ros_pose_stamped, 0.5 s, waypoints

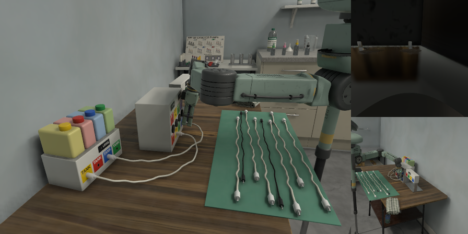R 618 -370 804, 19 -7 -98, -32 -95 0, 26. Base. Camera 759 629 1229, -8 -92 -37, -99 10 -4
pose: {position: {x: 0.6180, y: -0.3702, z: 0.8042}, orientation: {x: 0.982, y: -0.164, z: 0.097, w: 0.018}}
gripper: {position: 0.0257}
base: {forward: 0.0000, left: 0.0000, turn_left: 0.000}

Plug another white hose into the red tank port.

pose: {position: {x: 0.5933, y: -0.3617, z: 0.8400}, orientation: {x: 0.991, y: -0.085, z: 0.099, w: 0.011}}
base: {forward: -0.0004, left: -0.0002, turn_left: 0.000}
